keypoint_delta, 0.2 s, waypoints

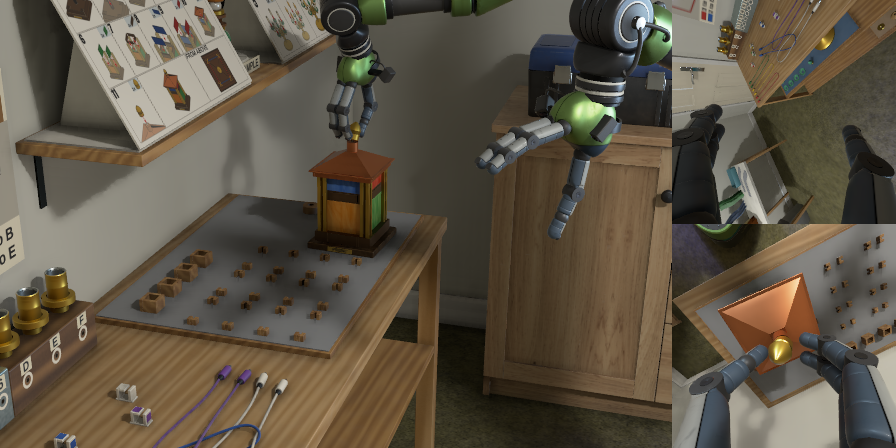R 28 554 1865, -10 99 -12, -61 -16 -77, 34, tips 0 -26 146, 12 25 147, -12 25 147. L 229 436 1185, -63 71 -31, 64 71 31, 126, tips 0 75 145, 12 -74 147, -12 -74 147. Base. Camera 790, 0 37 93, 100 0 0

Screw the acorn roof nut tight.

R500500500497500496503501503t500503500i500497500m500498500 L500500500500500500500500500 B500500500
